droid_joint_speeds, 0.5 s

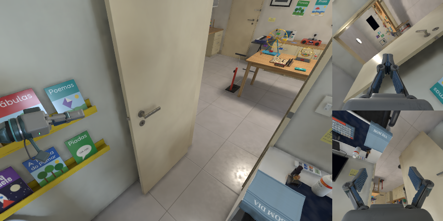R joints 150 70 -98 102 -70 115 -144, 359 -403 1383, 33 0 -94, 0 100 0, 96. L joints 89 99 -48 117 127 -48 38, 409 370 1417, 79 -58 -20, 25 59 -76, 0. Torso joints 423. Base. Head 11 38. Camera 76 18 1740, 77 15 -61, 19 -98 0

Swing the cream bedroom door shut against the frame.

[0.01, 0.01, 0.01, 0.01, 0.00, 0.01, 0.00, 0.00, 0.01, 0.01, 0.01, 0.01, 0.01, 0.00, 0.01, 1.00, 0.000, 0.267, 0.079, -0.096, 0.00, 0.00]
